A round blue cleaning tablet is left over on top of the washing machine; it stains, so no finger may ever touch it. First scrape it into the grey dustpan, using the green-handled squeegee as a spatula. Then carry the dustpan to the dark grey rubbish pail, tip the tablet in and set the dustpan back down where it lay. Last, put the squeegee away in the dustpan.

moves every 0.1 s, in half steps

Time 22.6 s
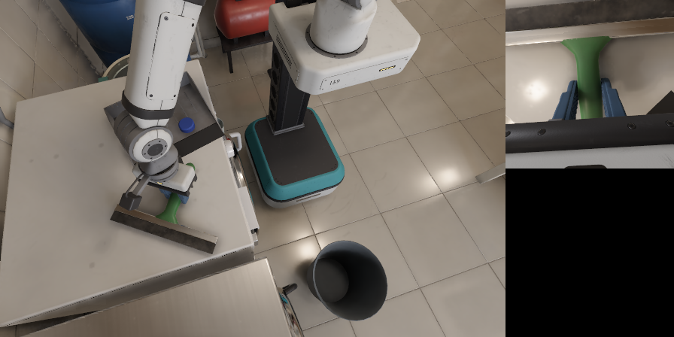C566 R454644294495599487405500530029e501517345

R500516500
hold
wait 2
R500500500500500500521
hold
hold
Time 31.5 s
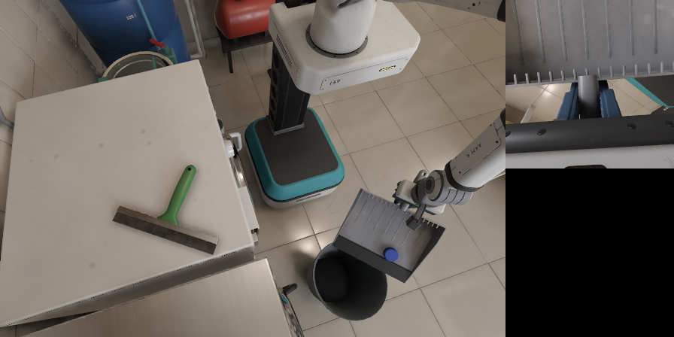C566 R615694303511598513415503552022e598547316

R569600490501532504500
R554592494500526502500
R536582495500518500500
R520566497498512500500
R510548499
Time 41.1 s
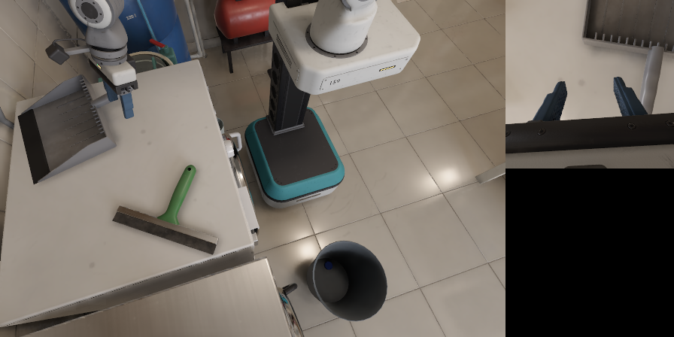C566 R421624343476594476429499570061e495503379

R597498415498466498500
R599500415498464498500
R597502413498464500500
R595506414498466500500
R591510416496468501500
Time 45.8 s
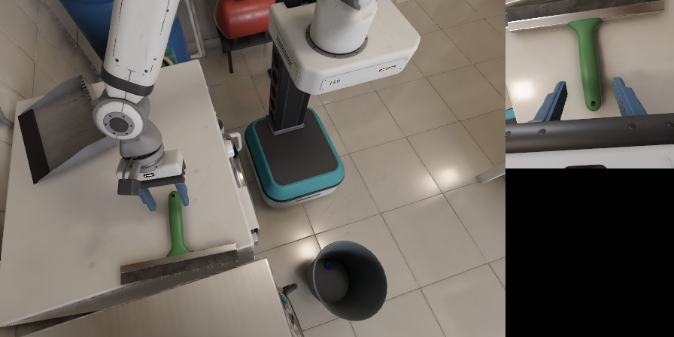C566 R453633287506593463401500484060e500513351

hold
hold
R499516496
R501532490
R504544483500498500500
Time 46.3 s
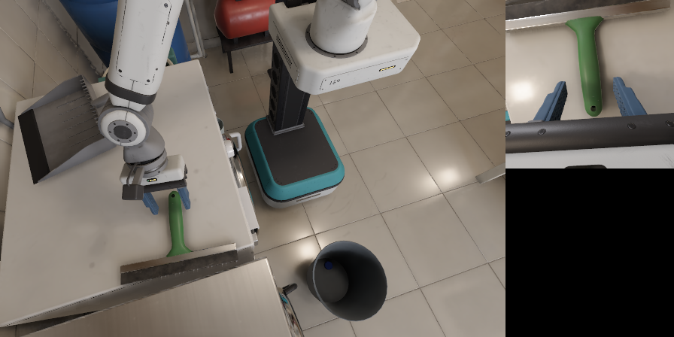C566 R453637285506593463401500484060e499515349

R503546481
R504538485500498500500
R503528492500498500500
R501514496
hold
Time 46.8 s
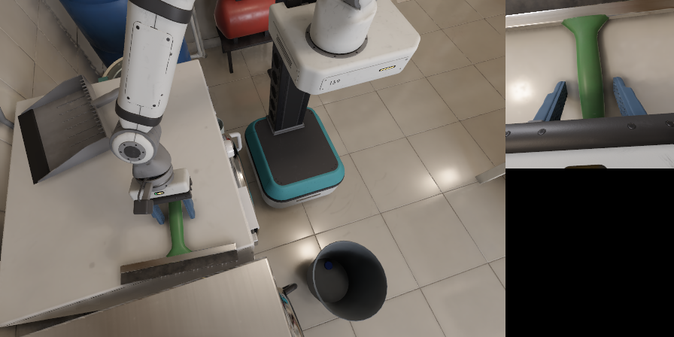C566 R454645282506593463402500483060e496522345

hold
R500500500500500500460
R498500500500500500460
R498500500500500500460
R500500500500500500460
R500500500500500500460
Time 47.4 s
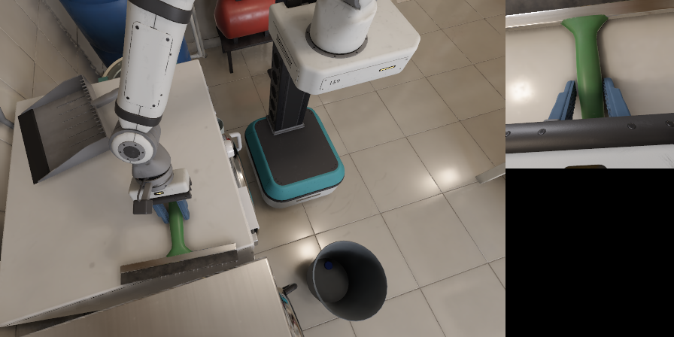C566 R454645282506593463402500483031e496522345

hold
hold
hold
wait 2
R494476503500502500500
R483452509500506500500
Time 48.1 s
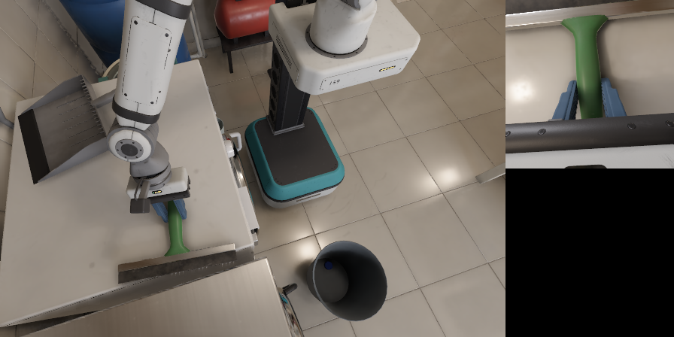C566 R453642283506593463401500484029e496521346

R459438526500516498500
R435442542500528498500
R411454557500538498500
R399464567500544498500
R393472572499546496500
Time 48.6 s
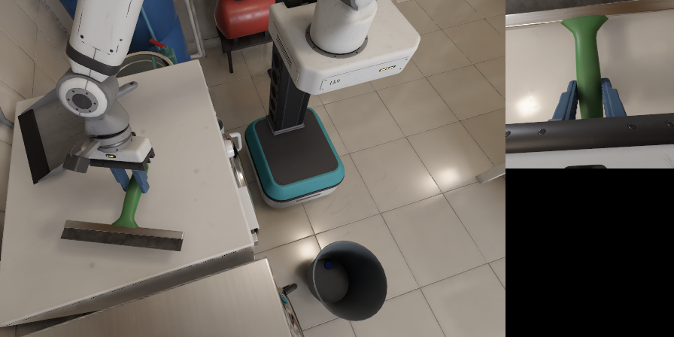C566 R432629297496593463401502516029e494515356

R392478574500546498500
R392484576498546498500
R394490576497546496500
R394500578495546497500
R394508578496546499500
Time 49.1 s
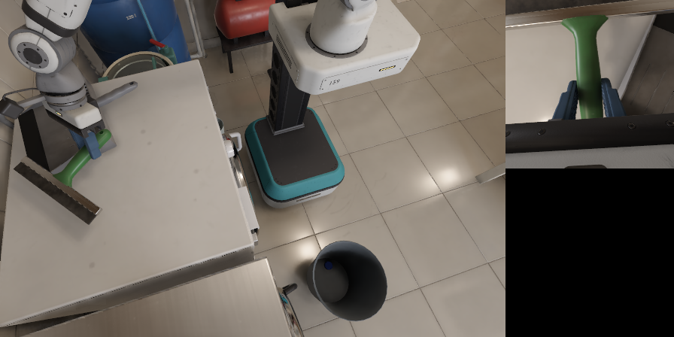C566 R403627319484592465418507556029e483519367

R398514579496546499500
R405516581498542500500
R414518579501536506500
R426518573503532510500
R441522567505526509500
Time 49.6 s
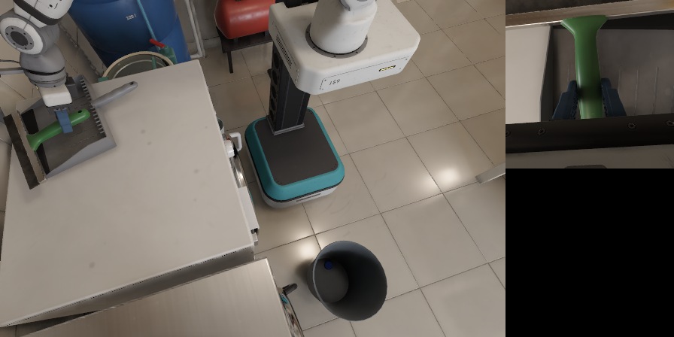C566 R379632340470592473442505582029e473528376

R454528559507520509500
R470538547507514507500
R488542532505508505500
R499538520503504504500
R504530512
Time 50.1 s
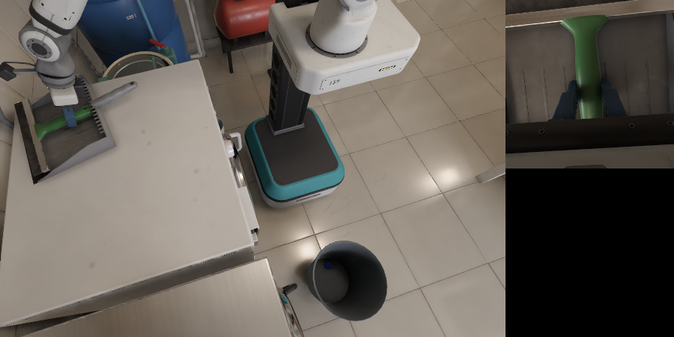C566 R374642350464591481451499587029e469534378

R503518504500500502500
hold
hold
hold
R500500500500500500520
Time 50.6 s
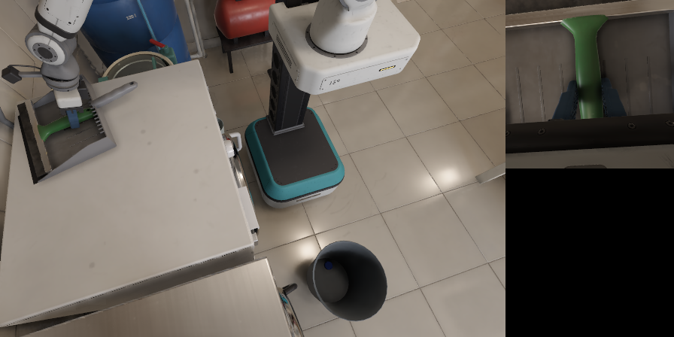C566 R374643350463591481450498587029e469535378

hold
hold
hold
hold
hold
R502496500
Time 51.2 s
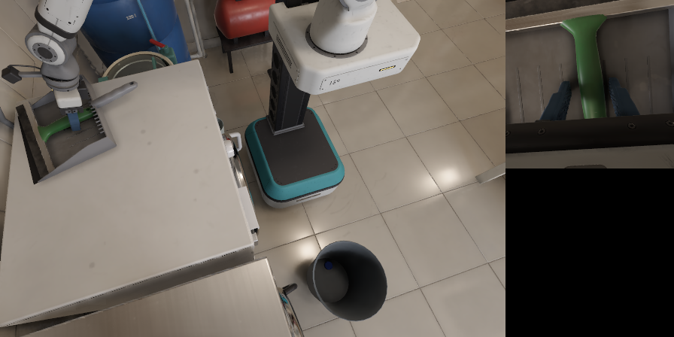C566 R374643350463591481450498587049e469535378

R508476503
R520450509500500500503
R541430520
R561420528500500500507
R582424533
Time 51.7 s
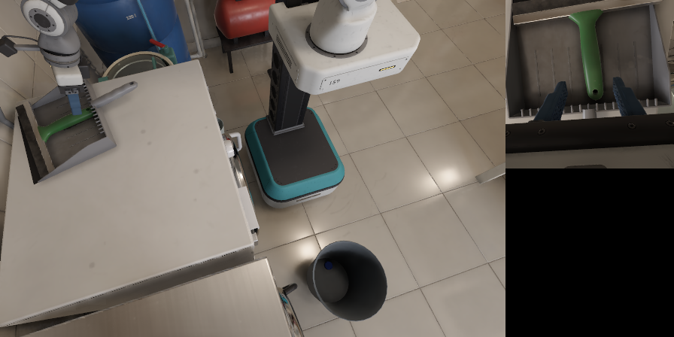C566 R385627355462591481451498587059e477521381

R598432536500500498512
R607442539
R607450539500500498514
R594460535
R579468529502500498508
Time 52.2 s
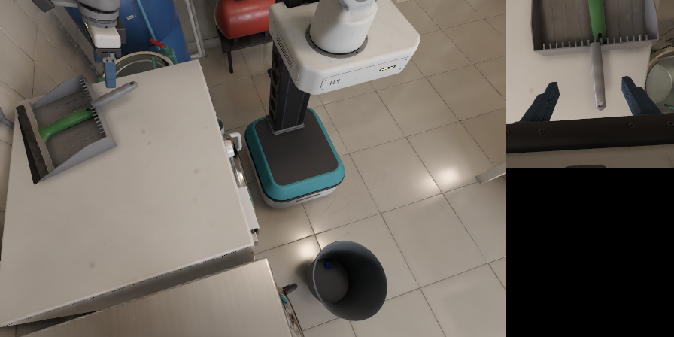C566 R412613365462591480451498587086e499499388

R557478520
R538484513
R519492507
R507498503
hold
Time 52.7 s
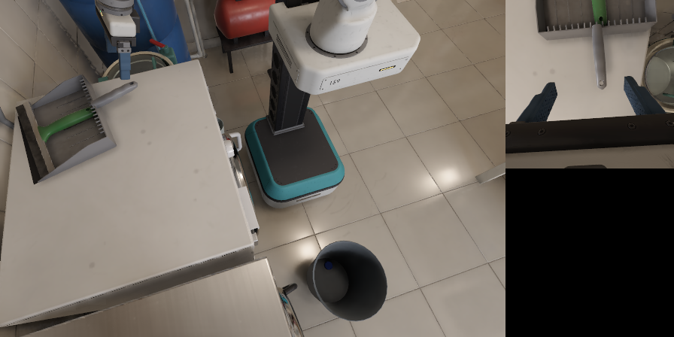C566 R419611367463591481451498587088e507494390

hold
hold
hold
hold
hold
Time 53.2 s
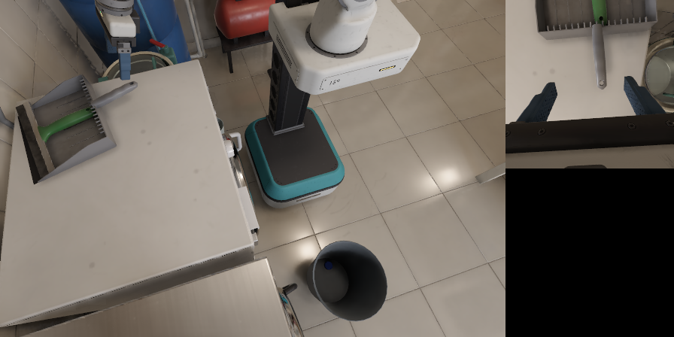C566 R419611367463591481451498587088e506494390

hold
hold
hold
hold
hold
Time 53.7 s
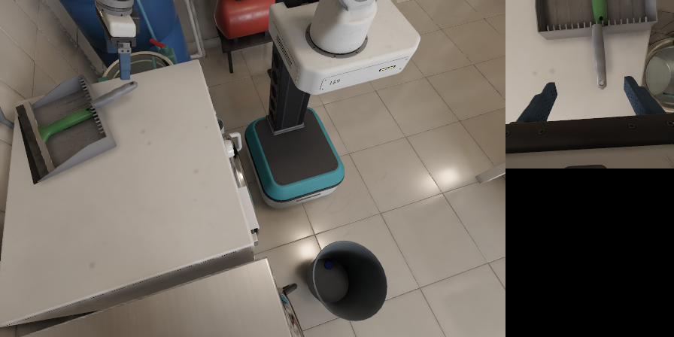C566 R419611367463591481451498587088e506494390

done
